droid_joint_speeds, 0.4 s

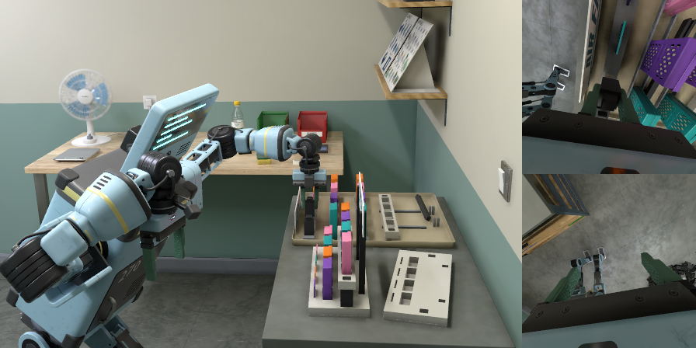R joints 156 60 -84 113 123 -115 62, 380 -300 262, 0 -1 -100, 0 -100 1, 110. L joints 30 106 1 92 -74 89 -72, 415 589 101, 0 0 -100, 96 27 0, 31. Torso joints 341. Base. Camera 1061 -1406 833, -37 89 -28, 93 37 -3

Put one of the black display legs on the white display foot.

[0.00, 0.00, 0.00, 0.00, 0.00, 0.00, 0.00, 0.00, 0.01, 0.02, 0.02, -0.01, 0.02, 0.03, -0.01, 0.99, 0.000, 0.000, 0.000, 0.000]
